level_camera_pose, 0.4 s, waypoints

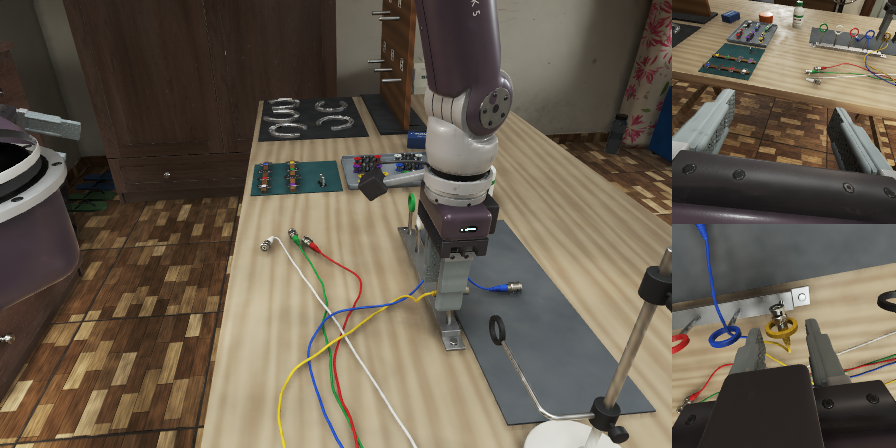R 121 350 443, -1 100 0, 10 0 -99, 43. L -410 249 662, 92 32 25, 22 11 -97, 94. Camera 423, -1 51 86, 100 1 0
R530587361499600500510500401043 L398562415592532525522511403094

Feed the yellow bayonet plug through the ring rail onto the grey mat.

R539587361526595515510512401043
